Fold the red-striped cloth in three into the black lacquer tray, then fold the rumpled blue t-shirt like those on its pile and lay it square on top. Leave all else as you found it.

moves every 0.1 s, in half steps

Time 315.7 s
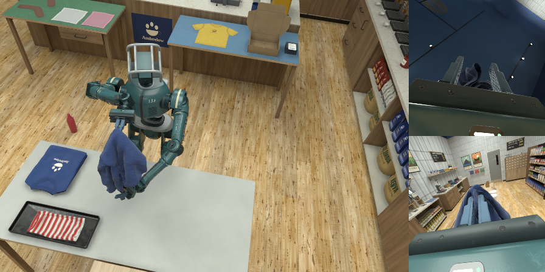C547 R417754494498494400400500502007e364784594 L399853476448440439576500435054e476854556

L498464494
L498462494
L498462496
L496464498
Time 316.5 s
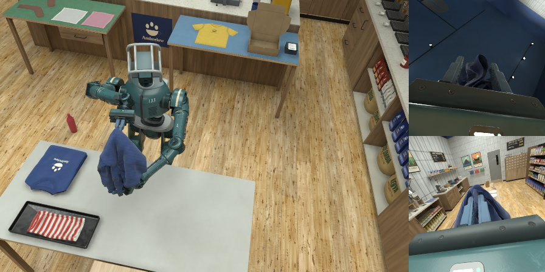C547 R417755494498494400400500502007e364784594 L398840474448440439576500435054e479847555

hold
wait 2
L500500498500500500491
L498500498500500500481
L496500500
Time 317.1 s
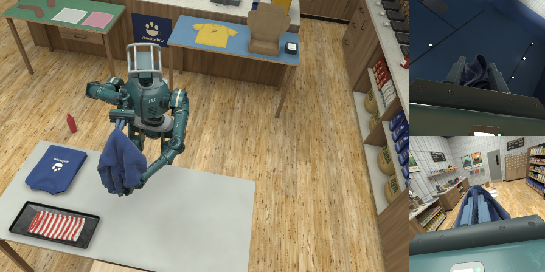C547 R417755494498494400400500502007e364784594 L398841474448440439576500435042e478847555

L496500500500500500483
hold
L496498500500500500490
hold
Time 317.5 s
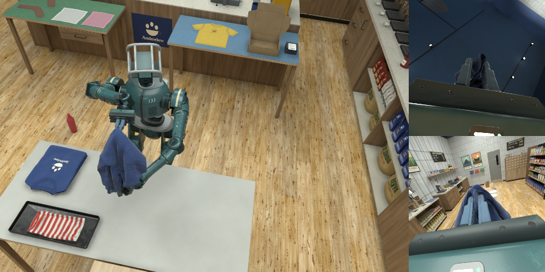C547 R417755494498494400400500502007e364784594 L397841474448440439576500435017e478847555

L496500500500500500497
L498500498498500500492
L500500500500500500493
hold
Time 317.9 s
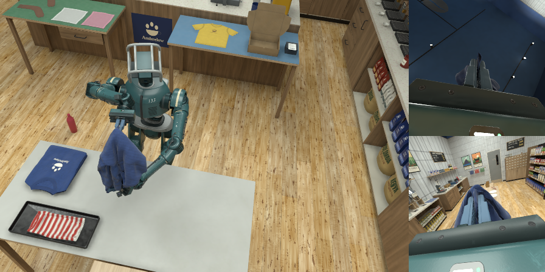C547 R417755494498494400400500502007e364784594 L396841473448440439576500435004e477848555

L502500500500500500495
L500500500
hold
hold
